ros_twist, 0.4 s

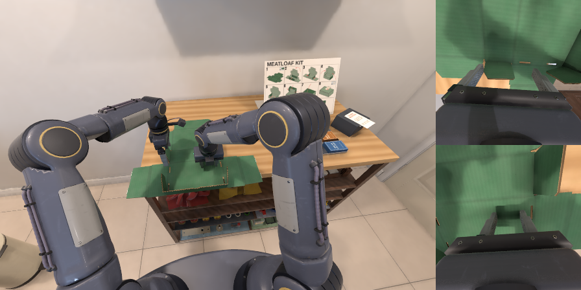R 502 -36 16, 18 0 -98, 0 -100 0, 50. L 557 139 56, -8 0 -100, -100 0 8, 108. Base. Head -8 47. Camera 50 -11 624, 67 -10 -73, -14 -99 0

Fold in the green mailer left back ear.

right_twist: {linear: {x: 0.000, y: 0.000, z: 0.000}, angular: {x: 0.00, y: 0.00, z: 0.00}}
right_gripper: {position: 0.050}
left_twist: {linear: {x: -0.048, y: 0.000, z: 0.045}, angular: {x: 0.00, y: 0.00, z: 0.00}}
left_gripper: {position: 0.108}
cmd_vel: {linear: {x: 0.000, y: 0.000}, angular: {z: 0.000}}
head: {pan: 0.00, tilt: 0.00}
